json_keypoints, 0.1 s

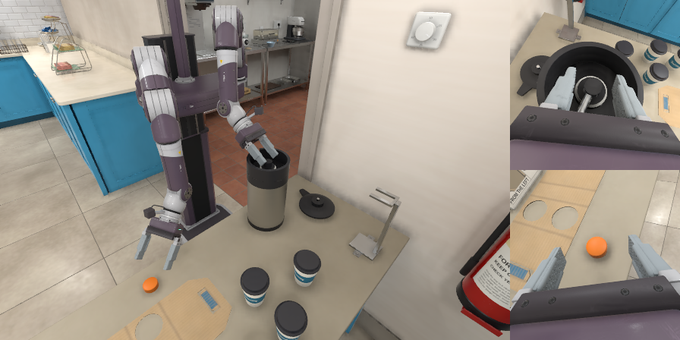R 473 -466 77, 37 -70 -60, -88 -47 1, 94. L 521 -34 289, 81 9 -58, 13 -99 2, 56. Base. Camera 1009 -545 733, -60 55 -58, 67 74 1
{"right": {"points": [428.9, -381.7, 149.9, 523.8, -439.5, 77.0, 423.2, -493.1, 77.7]}, "left": {"points": [423.5, -45.2, 358.3, 525.6, -71.7, 289.7, 516.1, 3.3, 288.3]}, "base": [0.0, 0.0, 0.000]}

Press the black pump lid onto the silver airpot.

{"right": {"points": [419.5, -392.0, 148.9, 519.6, -441.3, 76.8, 424.1, -503.5, 76.9]}, "left": {"points": [424.3, -27.9, 386.7, 528.3, -52.7, 320.3, 515.6, 21.7, 315.7]}, "base": [0.1, -0.2, 0.000]}
